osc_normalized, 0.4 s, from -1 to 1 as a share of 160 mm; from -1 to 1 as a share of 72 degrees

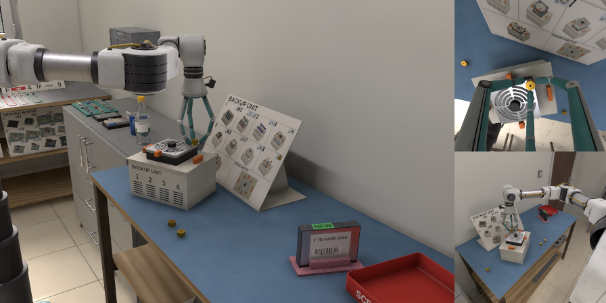R 609 -161 1000, 0 0 -100, -24 -97 0, 28, tips 0 -20 199, 18 10 199, -18 10 199. Base. Camera -35 -1371 1463, 50 79 -35, 85 -53 1

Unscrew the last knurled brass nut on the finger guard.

[0.000, 0.000, 0.000, 0.000, 0.000, 0.000, 0.70, 0.000, 0.013, 0.000, -0.007, -0.001, 0.000, 0.008, -0.003, 0.001, 0.000, 0.000, 0.000]
